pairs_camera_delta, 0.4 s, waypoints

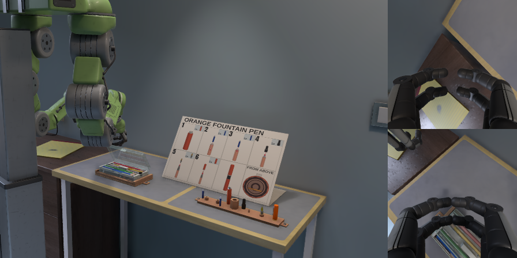R -353 62 1731, -15 69 71, 98 -1 22, 0, tips 18 -7 130, 18 6 130, -18 7 130, -18 -6 130. L -504 27 1928, 10 67 73, 15 72 -68, 14, tips 18 15 131, 18 -15 130, -18 -16 130, -18 15 130. Base. Camera 598, 4 -97 -23

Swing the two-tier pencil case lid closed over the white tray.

R: position x=+12 y=+39 z=-60 rotation rx=-7.3 ry=+0.2 rz=-1.8 grip=+1 thumb thumb_x=+0 thumb_y=+2 thumb_z=-1 index index_x=+0 index_y=-2 index_z=-1 middle middle_x=+0 middle_y=-3 middle_z=-1 ring ring_x=+0 ring_y=+2 ring_z=-2 | L: position x=+0 y=+0 z=+0 rotation rx=+0.1 ry=+0.0 rz=+0.0 grip=-1 index index_x=+0 index_y=+1 index_z=+0 middle middle_x=+0 middle_y=+0 middle_z=+0 ring ring_x=+0 ring_y=+0 ring_z=+0 | base forward=+0 left=+0 turn_left=+0.0
